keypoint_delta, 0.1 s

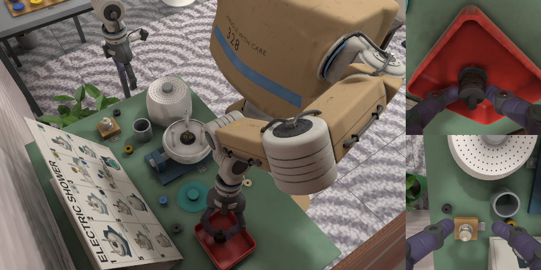R -220 644 677, 0 100 0, 55 0 -83, 40, tips 0 -29 146, 0 28 147. L 45 789 277, -7 93 -37, 98 0 -19, 22, tips 0 18 146, 0 -20 146. Base. Camera 831, 0 80 60, 100 0 0

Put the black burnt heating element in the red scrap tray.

R500500500498500504503500496t500501500i500500500 L500500500505500499496500501t500503500i500497500
